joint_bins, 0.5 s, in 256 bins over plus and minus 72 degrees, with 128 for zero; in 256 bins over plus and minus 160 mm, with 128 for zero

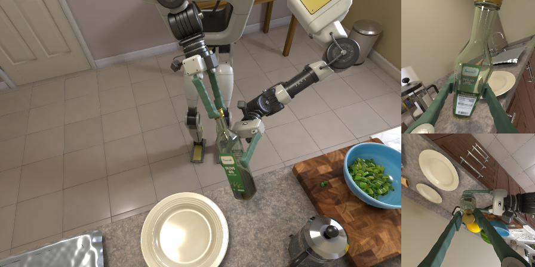R joints 133 8 -100 101 -60 -16 112, 617 71 279, 54 35 -77, -82 40 -40, 30. L joints 80 35 -107 97 56 -29 20, 710 126 154, 93 -35 6, -27 -79 -54, 60. Torso joints 510. Camera 1100 88 819, -59 -8 -80, -7 100 -5

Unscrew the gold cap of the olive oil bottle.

140 125 112 130 143 135 36 0 128 128 129 128 128 128 128 104 128
